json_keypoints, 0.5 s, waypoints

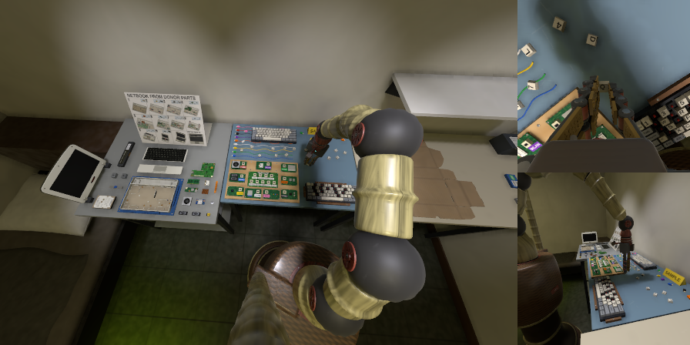R 604 193 66, 0 1 -100, -22 -98 -1, 14. Base. Camera 36 224 919, 40 20 -90, 46 -89 0
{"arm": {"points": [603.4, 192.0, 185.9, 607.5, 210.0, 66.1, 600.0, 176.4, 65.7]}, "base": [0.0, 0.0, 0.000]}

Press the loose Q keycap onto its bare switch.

{"arm": {"points": [524.0, 139.7, 197.1, 521.5, 154.6, 77.1, 527.0, 125.3, 77.1]}, "base": [0.1, 0.0, 0.000]}
